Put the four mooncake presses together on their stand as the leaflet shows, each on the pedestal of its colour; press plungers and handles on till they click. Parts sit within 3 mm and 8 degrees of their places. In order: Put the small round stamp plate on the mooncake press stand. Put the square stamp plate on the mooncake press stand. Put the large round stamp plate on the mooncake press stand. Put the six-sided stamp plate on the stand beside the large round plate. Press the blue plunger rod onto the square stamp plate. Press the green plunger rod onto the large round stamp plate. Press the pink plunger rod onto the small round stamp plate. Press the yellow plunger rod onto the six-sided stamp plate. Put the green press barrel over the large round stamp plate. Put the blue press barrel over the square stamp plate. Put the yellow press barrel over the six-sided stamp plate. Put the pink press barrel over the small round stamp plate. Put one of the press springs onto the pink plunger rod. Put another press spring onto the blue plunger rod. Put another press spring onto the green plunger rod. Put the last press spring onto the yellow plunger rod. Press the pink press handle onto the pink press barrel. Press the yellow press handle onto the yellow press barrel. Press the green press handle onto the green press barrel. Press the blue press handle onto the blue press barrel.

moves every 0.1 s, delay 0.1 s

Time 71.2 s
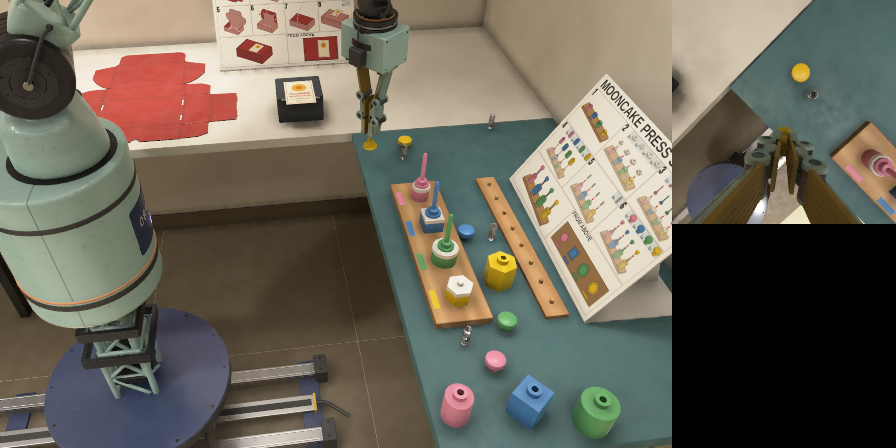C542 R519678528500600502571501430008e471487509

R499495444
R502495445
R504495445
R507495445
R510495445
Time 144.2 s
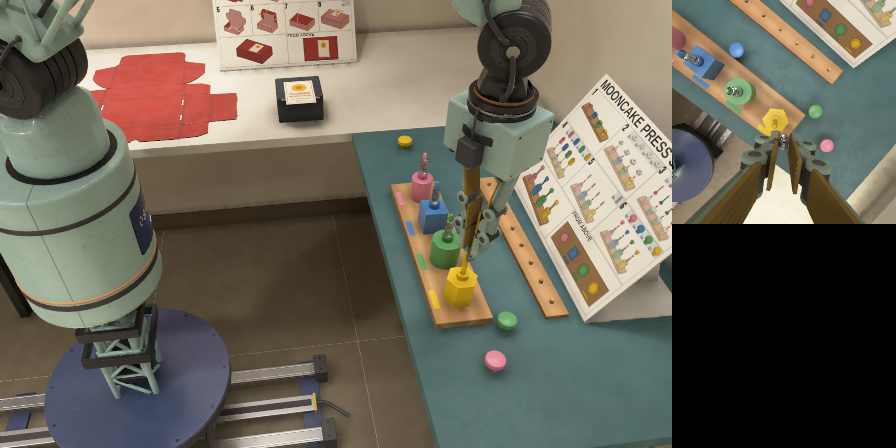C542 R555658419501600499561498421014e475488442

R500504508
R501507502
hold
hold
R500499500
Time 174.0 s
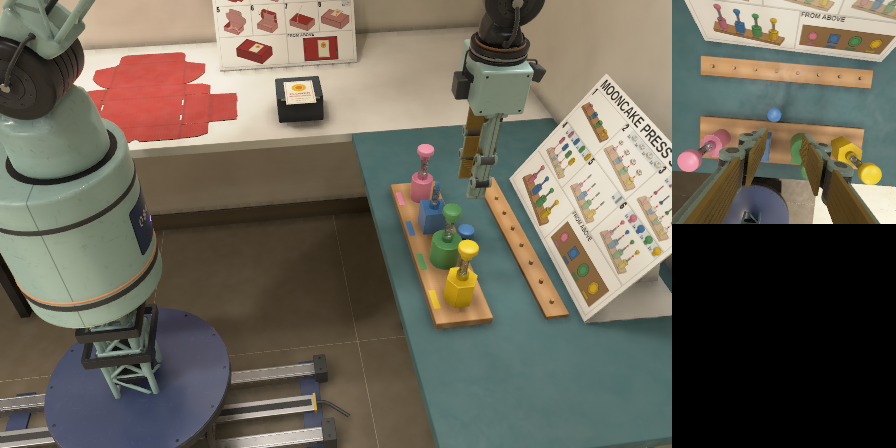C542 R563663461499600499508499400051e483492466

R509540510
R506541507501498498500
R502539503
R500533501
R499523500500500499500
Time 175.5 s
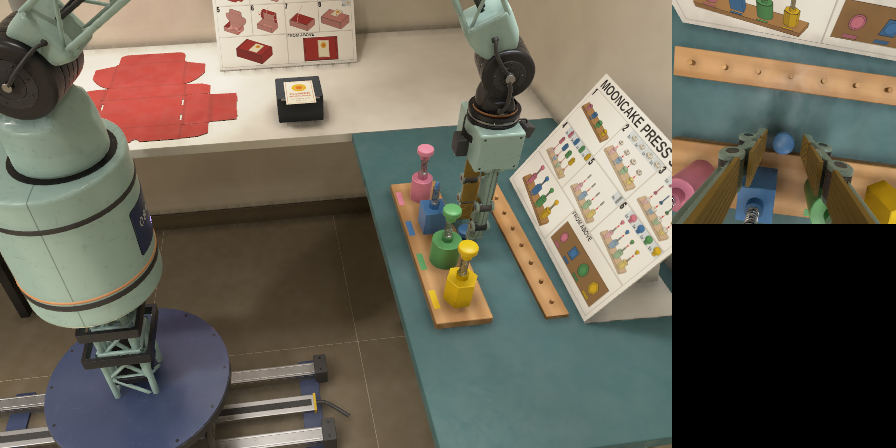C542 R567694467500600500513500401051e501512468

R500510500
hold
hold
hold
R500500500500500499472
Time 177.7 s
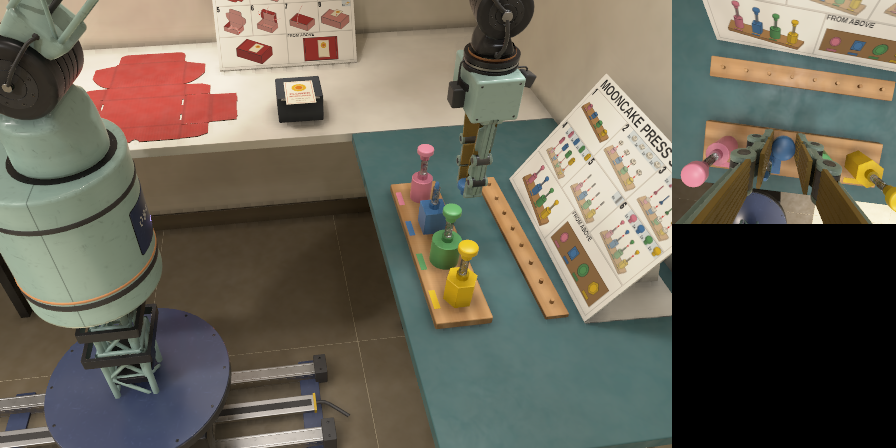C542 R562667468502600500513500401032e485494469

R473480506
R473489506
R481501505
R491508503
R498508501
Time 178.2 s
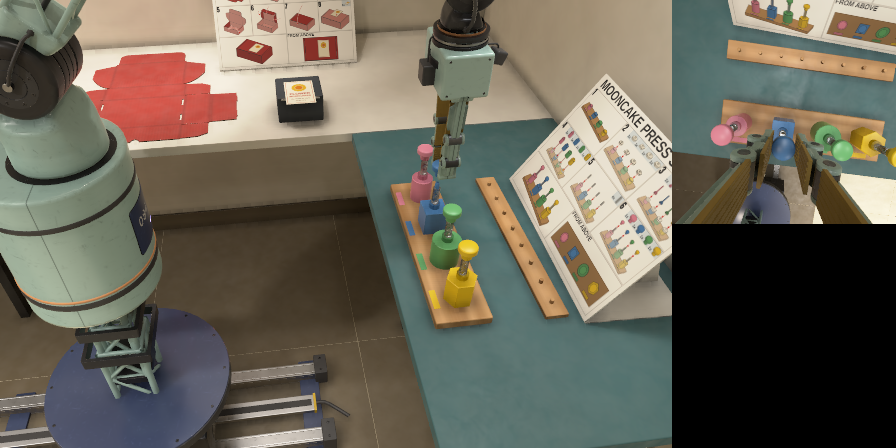C542 R550660471502600500513499401032e474484471

R500503500
hold
hold
R500504500
R500507500
R501509500
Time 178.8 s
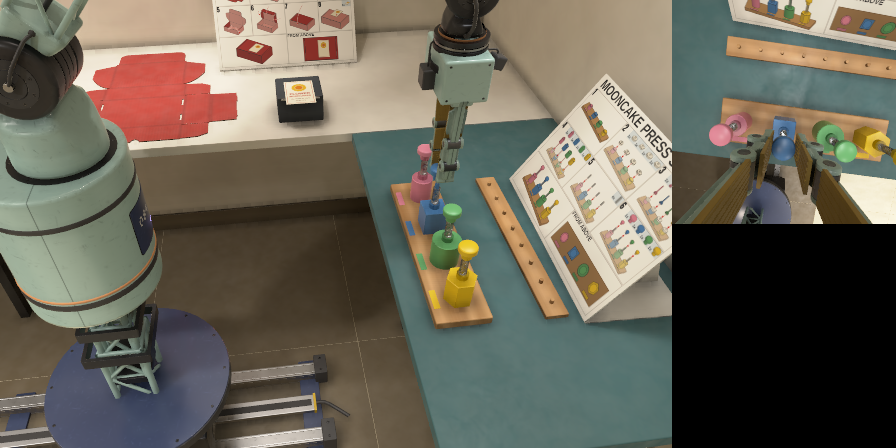C542 R550663471500600500513500401032e476486471

R500508500
R500508500
R500507500
R500506500
R500506500
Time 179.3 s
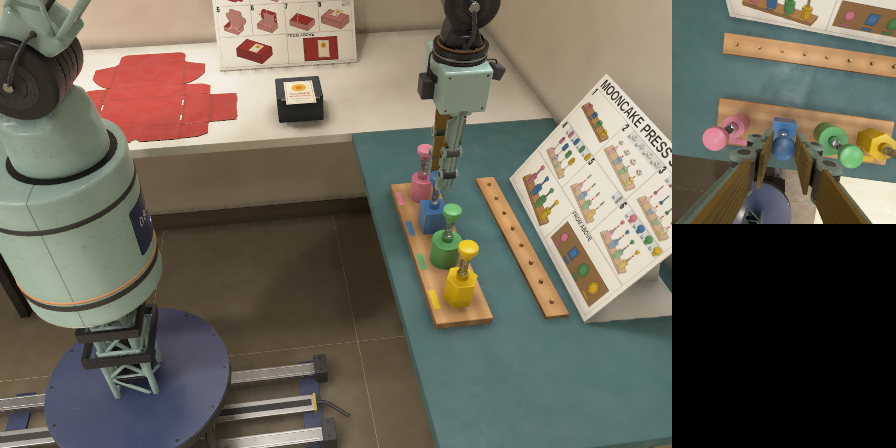C542 R550667471500600500513500401032e479488471

hold
R500504500
hold
hold
R500500500
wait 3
R500500500500500500515
hold
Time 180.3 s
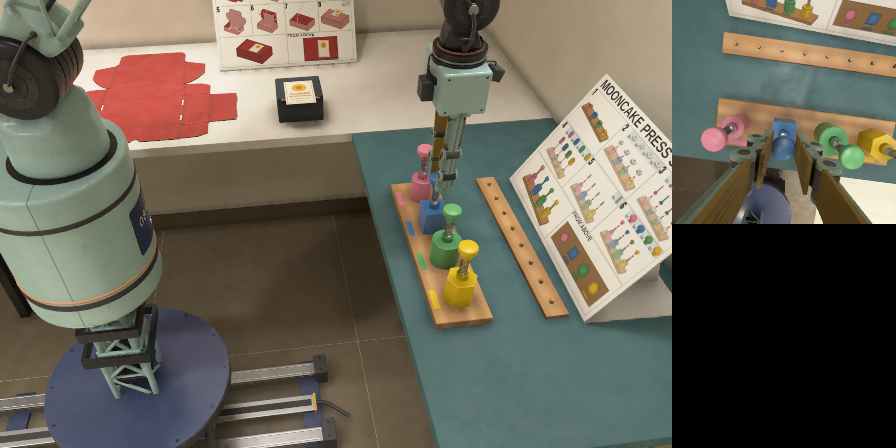C542 R550668471500600500513500401032e479488471

hold
hold
R500498500
R500493500
R500483500
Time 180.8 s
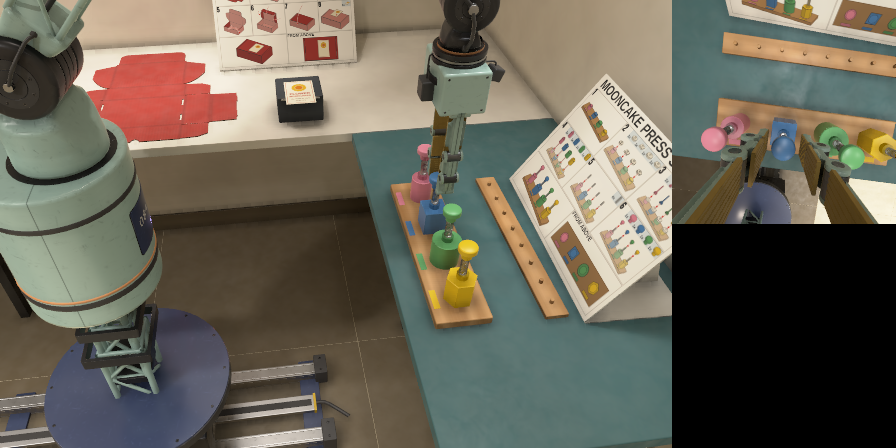C542 R550667471500600500513500401047e479488471

R500470500
R500460500
R500457500
R500462500
R500473500
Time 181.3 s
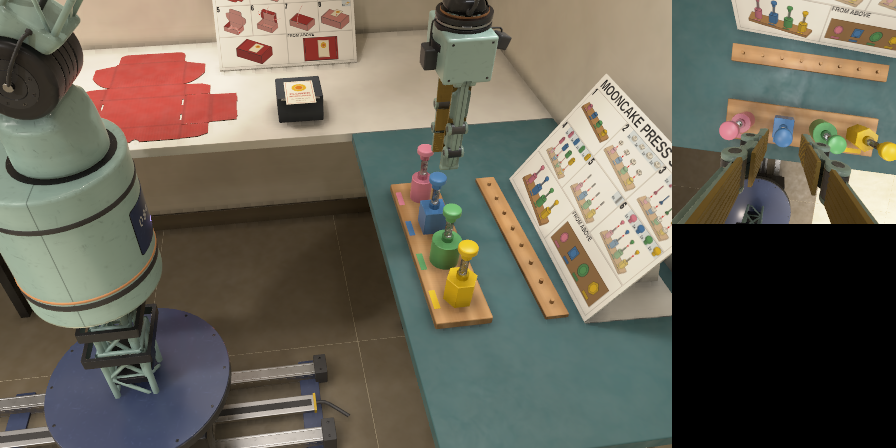C542 R550651471501600500513500401047e468480471

R500484500
R500494500
hold
hold
hold
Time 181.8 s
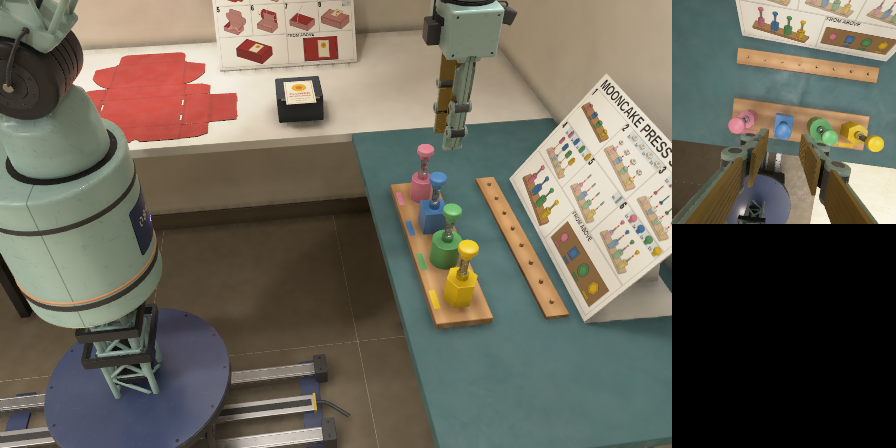C542 R550642471501600500513500401047e464477471

hold
hold
hold
hold
hold
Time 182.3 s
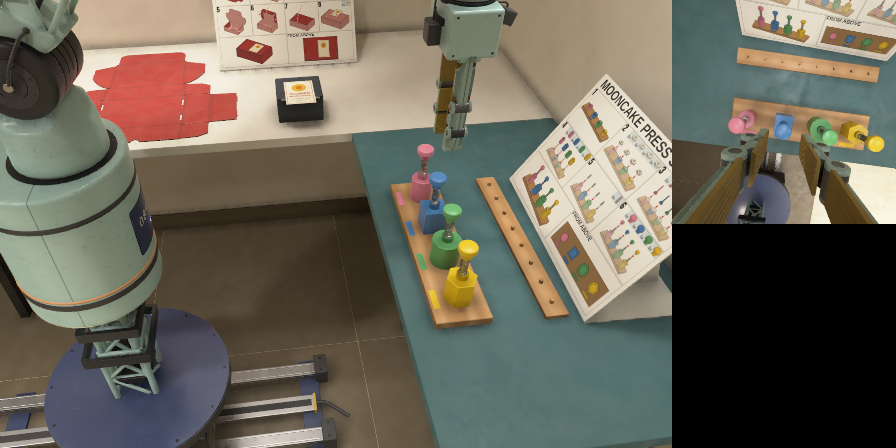C542 R550643471500600500513500401047e464477471

hold
hold
hold
hold
hold
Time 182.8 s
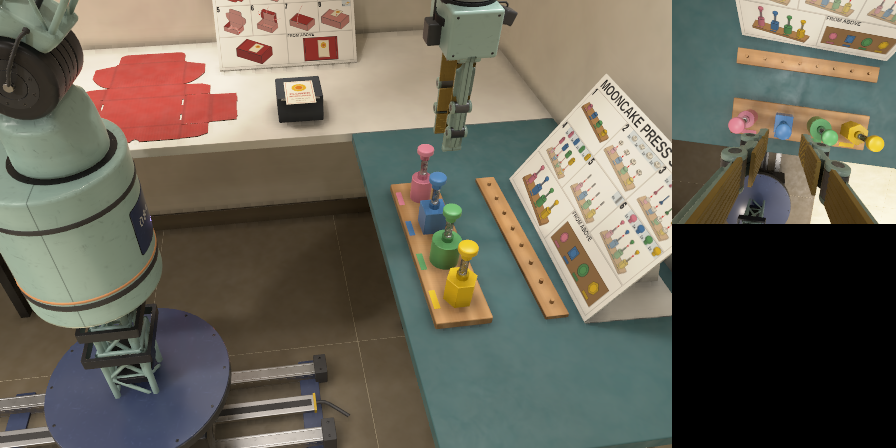C542 R550643471500600500513500401047e464477471

done
